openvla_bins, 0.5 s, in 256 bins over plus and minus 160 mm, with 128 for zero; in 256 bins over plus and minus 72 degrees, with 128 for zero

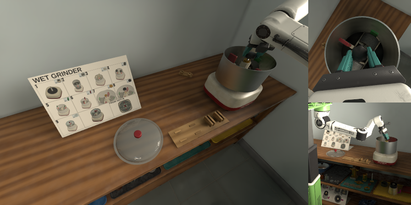R 466 -234 624, 19 22 96, 93 28 -24, 44. Base. Camera 1401, 0 -66 -75

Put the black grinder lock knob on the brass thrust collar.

128 130 130 128 128 128 147 128 128 128
